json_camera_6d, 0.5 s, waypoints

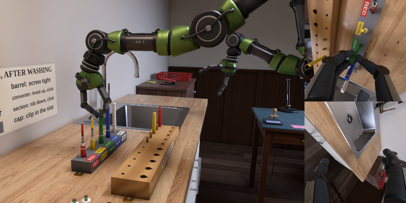R 300 -101 1349, -58 58 57, -53 -80 28, 126, tips 0 -75 146, 12 74 147, -12 74 147. L -181 39 900, 24 95 18, -97 23 10, 0, tips 0 9 144, 12 -10 147, -12 -6 145. Base. Camera 365, 2 -98 -20
{"right": {"position": [0.300, -0.101, 1.349], "rotation": [-0.622, 0.140, -0.770, -0.528, -0.801, 0.281], "gripper": 0.126, "thumb": [0.000, -0.075, 0.146], "index": [0.012, 0.074, 0.147], "middle": [-0.012, 0.074, 0.147]}, "left": {"position": [-0.181, 0.039, 0.900], "rotation": [-0.054, 0.199, -0.979, -0.968, 0.229, 0.100], "gripper": 0.000, "thumb": [0.000, 0.009, 0.144], "index": [0.012, -0.010, 0.147], "middle": [-0.012, -0.006, 0.145]}, "base": [0.000, 0.000, 0.000]}

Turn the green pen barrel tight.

{"right": {"position": [0.300, -0.101, 1.349], "rotation": [-0.623, 0.139, -0.770, -0.530, -0.799, 0.284], "gripper": 0.126, "thumb": [0.000, -0.075, 0.146], "index": [0.012, 0.074, 0.147], "middle": [-0.012, 0.074, 0.147]}, "left": {"position": [-0.181, 0.038, 0.898], "rotation": [0.360, 0.194, -0.912, -0.905, 0.311, -0.291], "gripper": 0.026, "thumb": [0.000, 0.021, 0.145], "index": [0.012, -0.021, 0.147], "middle": [-0.012, -0.023, 0.147]}, "base": [-0.001, 0.000, 0.000]}
